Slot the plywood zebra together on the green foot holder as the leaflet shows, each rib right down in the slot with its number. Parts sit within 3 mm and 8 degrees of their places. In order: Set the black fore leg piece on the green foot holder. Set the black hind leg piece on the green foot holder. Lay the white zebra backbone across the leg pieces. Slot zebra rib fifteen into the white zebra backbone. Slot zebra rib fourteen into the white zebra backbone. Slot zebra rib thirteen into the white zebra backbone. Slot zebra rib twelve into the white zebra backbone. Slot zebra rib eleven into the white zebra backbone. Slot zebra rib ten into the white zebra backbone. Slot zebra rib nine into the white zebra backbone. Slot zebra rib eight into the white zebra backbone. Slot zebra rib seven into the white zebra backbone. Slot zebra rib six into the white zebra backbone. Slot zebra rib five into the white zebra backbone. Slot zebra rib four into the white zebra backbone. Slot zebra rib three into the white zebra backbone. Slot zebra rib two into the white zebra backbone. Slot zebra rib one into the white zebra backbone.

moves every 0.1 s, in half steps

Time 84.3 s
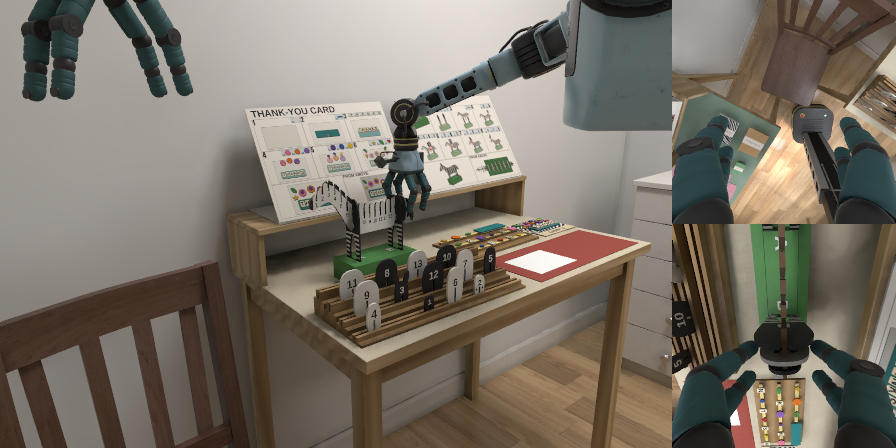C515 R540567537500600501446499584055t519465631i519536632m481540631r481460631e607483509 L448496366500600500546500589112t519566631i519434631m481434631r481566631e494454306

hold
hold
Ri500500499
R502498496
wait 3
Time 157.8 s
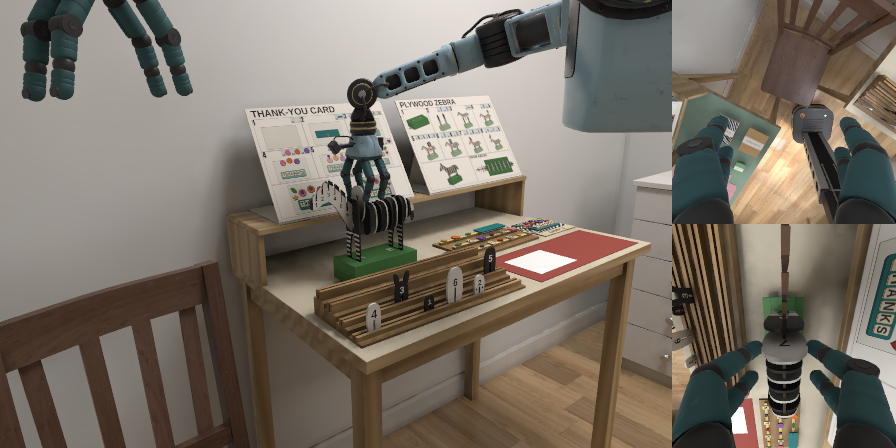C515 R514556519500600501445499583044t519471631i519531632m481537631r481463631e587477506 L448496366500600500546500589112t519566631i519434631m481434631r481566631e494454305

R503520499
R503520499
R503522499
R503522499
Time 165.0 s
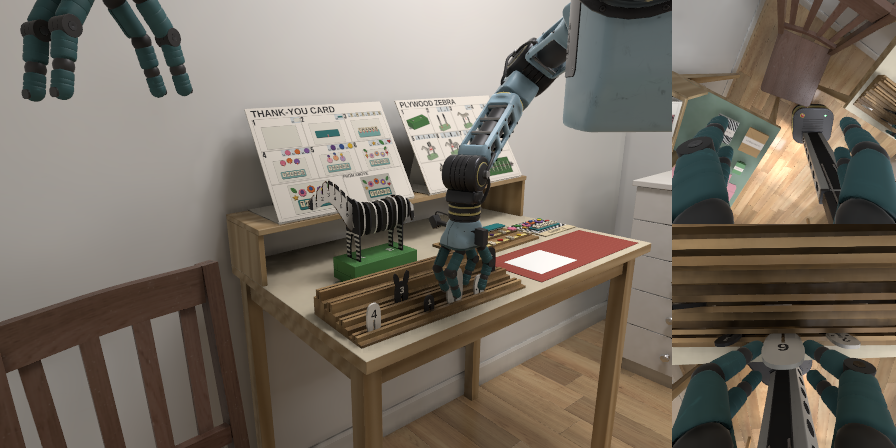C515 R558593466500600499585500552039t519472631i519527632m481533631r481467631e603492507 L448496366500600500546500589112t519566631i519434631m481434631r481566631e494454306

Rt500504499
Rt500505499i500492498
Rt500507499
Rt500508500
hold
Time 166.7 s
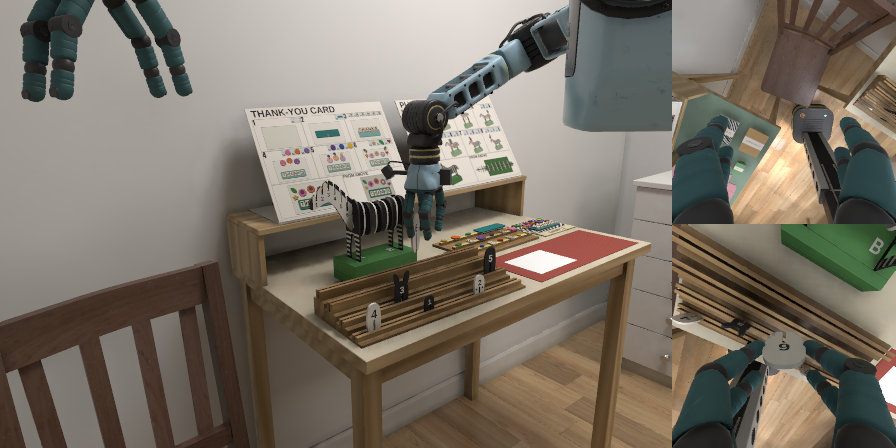C515 R540566483500600499544501590037t519474632i519527632m481533631r481467631e605479509 L448496366500600500546500589112t519566631i519434631m481434631r481566631e494454306

R407414592502412501500
R407416590502412501500
R408418588502414501500
R413422584502418501500
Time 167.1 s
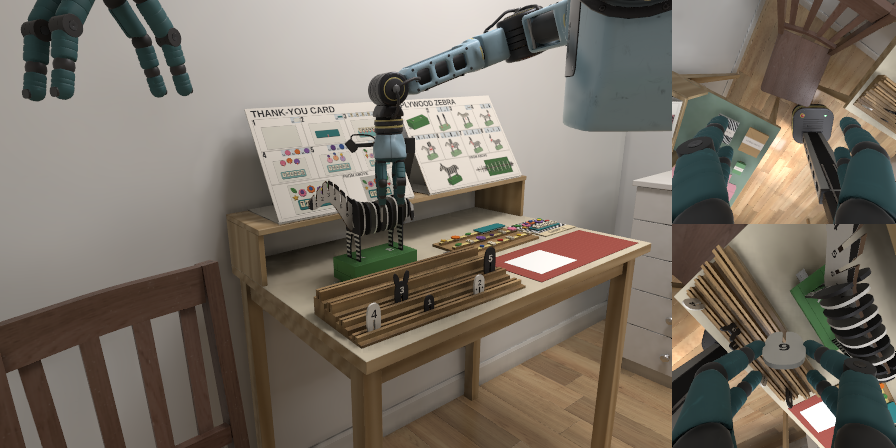C515 R524553499501600499496501600037t519474632i519527632m481533631r481467631e598475509 L448496366500600500546500589112t519566631i519434631m481434631r481566631e494454306

R421430577502424501500
R430440568502432501500
R440450557502442501500e443484485
R449458548501452503500
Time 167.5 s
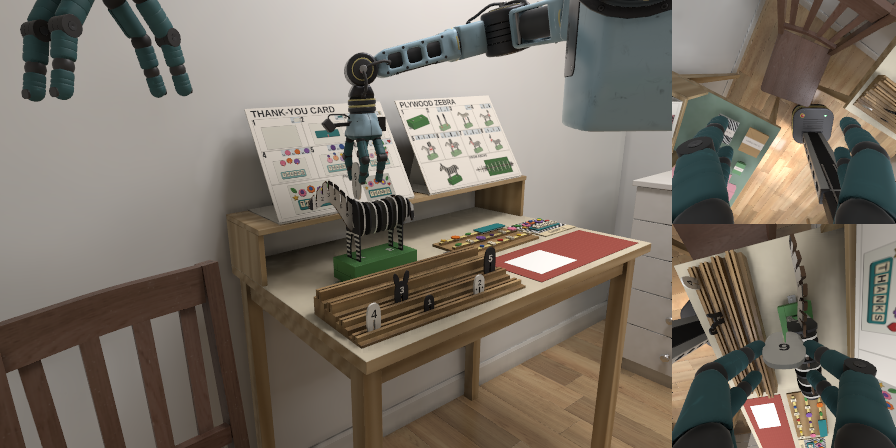C515 R512543510501600500459501591037t519474632i519527632m481533631r481467631e588473507 L448496366500600500546500589112t519566631i519434631m481434631r481566631e494454305

R460470538501464503500
R472482528502474501500
R485490517502484501500
hold
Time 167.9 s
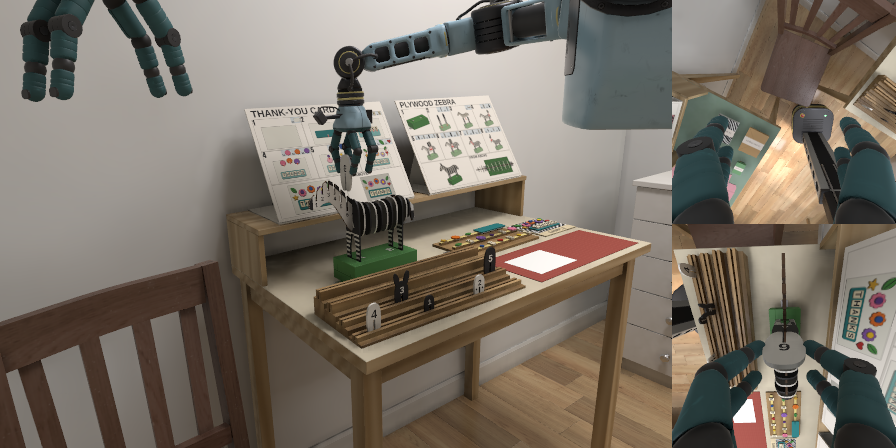C515 R507540514500600500447500585037t519474632i519527632m481533631r481467631e583471505 L448496366500600500546500589112t519566631i519434631m481434631r481566631e494453305

hold
hold
hold
R503504499500500500500
R503510499498500499500
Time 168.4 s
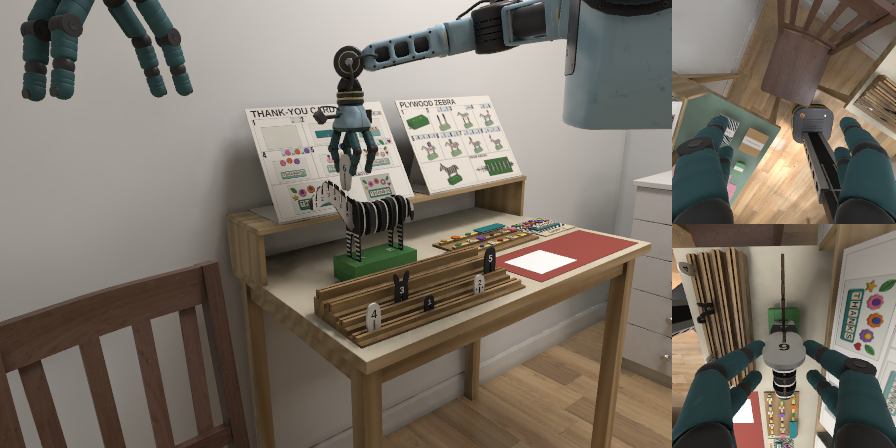C515 R507540515500600500446500584037t519474632i519527632m481533631r481467631e583471505 L448496366500600500546500589112t519566631i519434631m481434631r481566631e494453305

R501522498
R502532496
R503538499
R503540499
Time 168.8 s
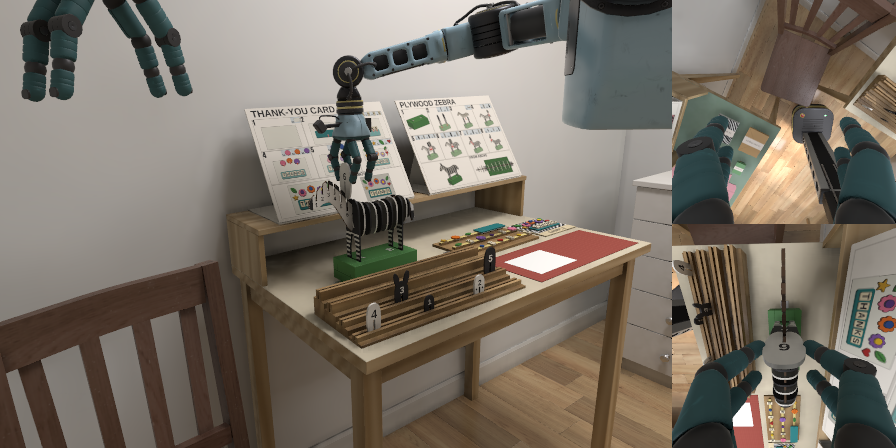C515 R507545515500600499446501584037t519474632i519527632m481533631r481467631e582473505 L448496366500600500546500589112t519566631i519434631m481434631r481566631e494453305

R503540499
R504540497
R504536497
R503528499
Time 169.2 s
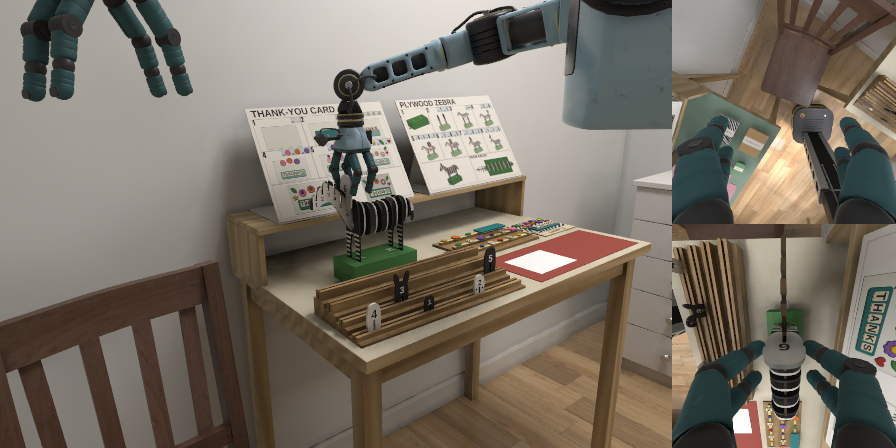C515 R507552515501600499446501584037t519474632i519527632m481533631r481467631e581476504 L448496366500600500546500589112t519566631i519434631m481434631r481566631e494453305

R503524499
R503520499
R503520499
R503520499
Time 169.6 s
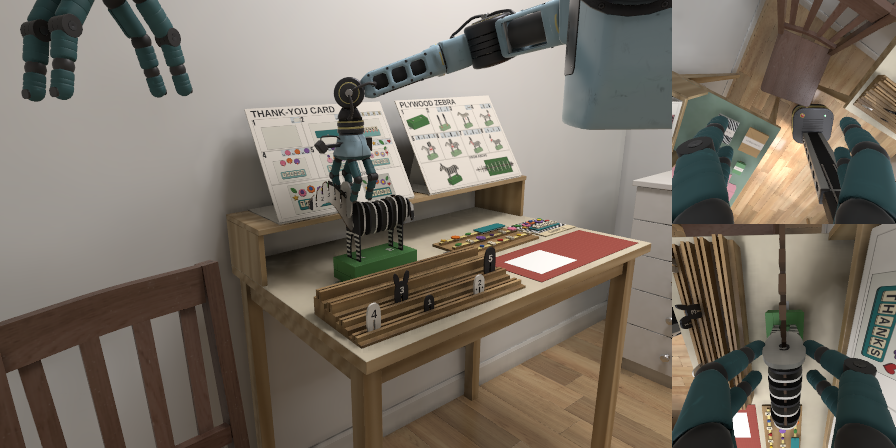C515 R507556515500600499446501584037t519474632i519527632m481533631r481467631e580478504 L448496366500600500546500589112t519566631i519434631m481434631r481566631e494453305

R503522499
R503522499
R503520499
R503520499
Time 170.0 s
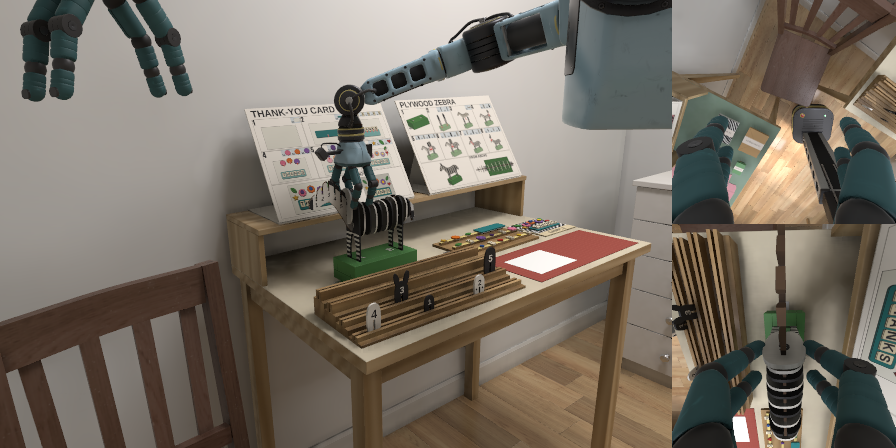C515 R507559515500600499446501584037t519474632i519527632m481533631r481467631e579479503 L448496366500600500546500589112t519566631i519434631m481434631r481566631e494453305

R503518499
R503514499
hold
R503502499
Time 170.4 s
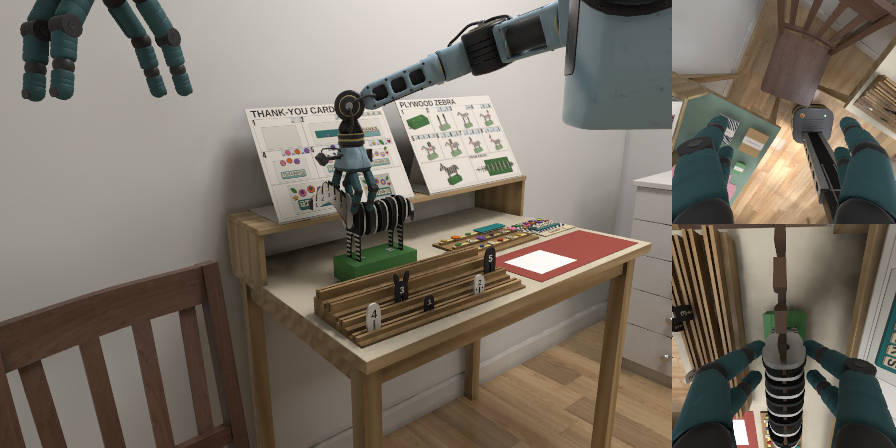C515 R507562515500600499446501584037t519474632i519527632m481533631r481467631e579481503 L448496366500600500546500589112t519566631i519434631m481434631r481566631e494453305

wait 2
Rt500500499i500498500
Rt500499500i500499500
Rt500498500i500502500m500502500r500498500
Rt500496500i500504500m500505500r500495500
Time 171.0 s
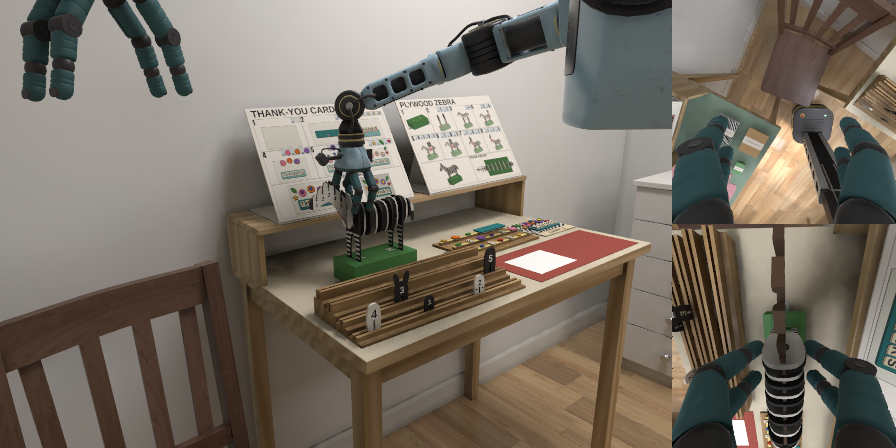C515 R507562515500600499446501584040t519472632i519528632m481534631r481467631e579481503 L448496366500600500546500589112t519566631i519434631m481434631r481566631e494453305

Rt500496500i500505500m500504500r500496500
Rt500494500i500505500m500499500r500501500
Rt500496500m500497500
Rt500498499
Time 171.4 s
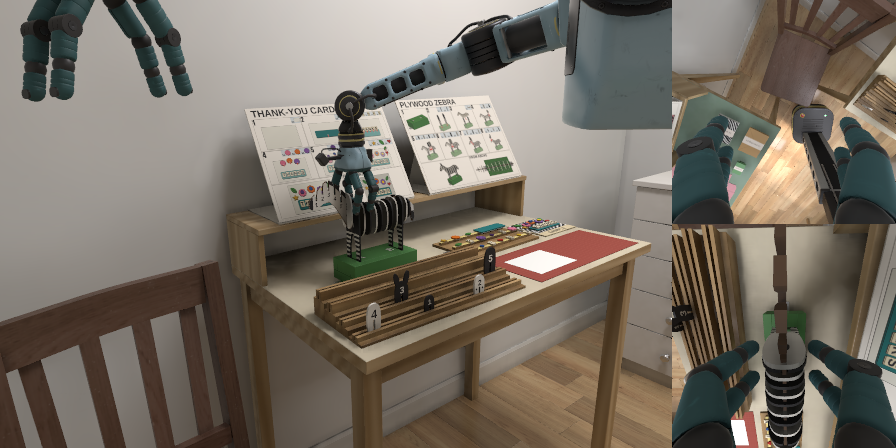C515 R507562515500600499446501584051t519466632i519533632m481535631r481465631e579481503 L448496366500600500546500589112t519566631i519434631m481434631r481566631e494453305

R503488499
R503468499t500501500
R508444497500504500500i500500499
R519426494500510500500
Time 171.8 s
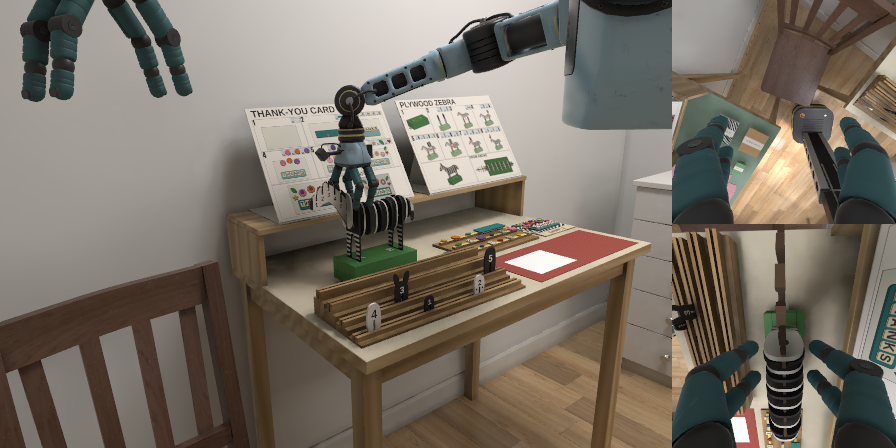C515 R507558515500600499446501584051t519466631i519534632m481534631r481466631e580479504 L448496366500600500546500589112t519566631i519434631m481434631r481566631e494453305

R549438487500528500500
R590472478500550500500e584474529
R624510468500570500500
R644536463498580499500
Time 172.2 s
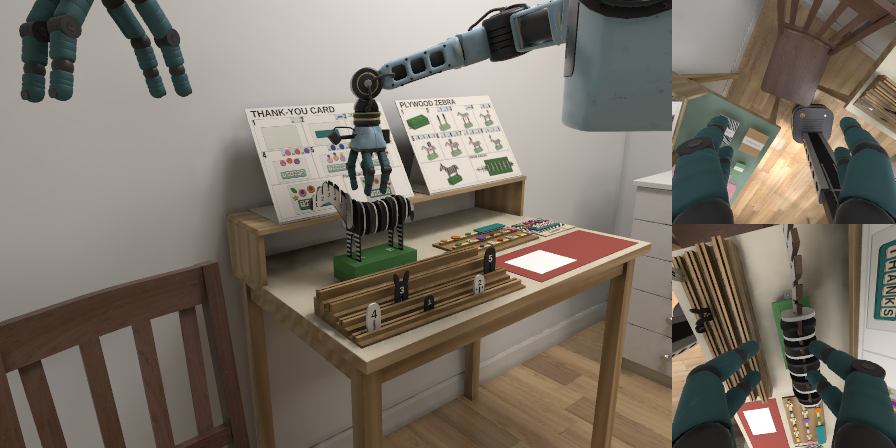C515 R518551512500600500467500594051t519467631i519534631m481534631r481466631e593474508 L448496366500600500546500589112t519566631i519434631m481434631r481566631e494454305

R650550460498584499500
R650556460498586499500
R650562461498588499500
R648562460498588499500
